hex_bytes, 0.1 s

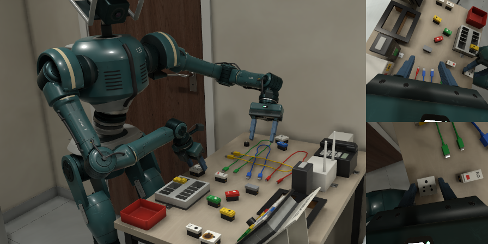R 16 653 1426, 33 87 38, 77 -1 -64, 56. L 244 521 1339, -27 79 -55, -90 0 44, 60. Base. Camera 691, -2 32 95, 100 6 0

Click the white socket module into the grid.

8008008008008008007C8800800800800800800740800800800
